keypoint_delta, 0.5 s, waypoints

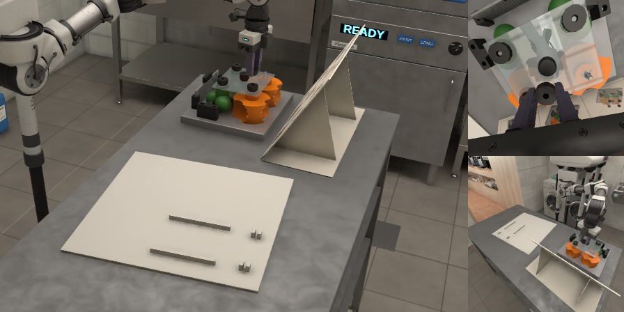R 89 730 1683, -1 100 0, 51 1 86, 27. Base. Camera 1760, 3 52 86, 100 -5 0

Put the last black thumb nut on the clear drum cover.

R537508561522501521480500480 B500500500
